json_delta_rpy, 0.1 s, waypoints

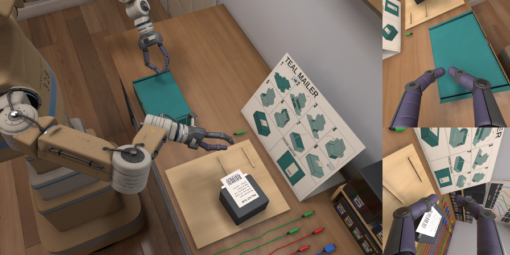R 561 -397 900, 83 -38 -41, 33 -25 91, 28, tips 0 -22 146, 0 22 146. L 489 7 886, 6 -69 -72, -95 19 -26, 4, tips 0 11 146, 0 -9 146. Base. Camera 224 -897 1910, 21 50 -84, 91 -40 -1

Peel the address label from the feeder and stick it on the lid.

{"right": {"position": {"x": -21.3, "y": -45.6, "z": -20.7}, "rotation": {"roll": -15.9, "pitch": -19.2, "yaw": -15.3}, "thumb": {"thumb_x": 0.0, "thumb_y": -0.1, "thumb_z": 0.1}, "index": {"index_x": 0.0, "index_y": 0.4, "index_z": 0.1}}, "left": {"position": {"x": 0.1, "y": -1.5, "z": -0.6}, "rotation": {"roll": 0.0, "pitch": 0.0, "yaw": 0.1}, "thumb": {"thumb_x": 0.0, "thumb_y": 0.3, "thumb_z": 0.1}, "index": {"index_x": 0.0, "index_y": -0.4, "index_z": 0.1}}, "base": {"forward": 0.3, "left": -0.2, "turn_left": 0.0}}
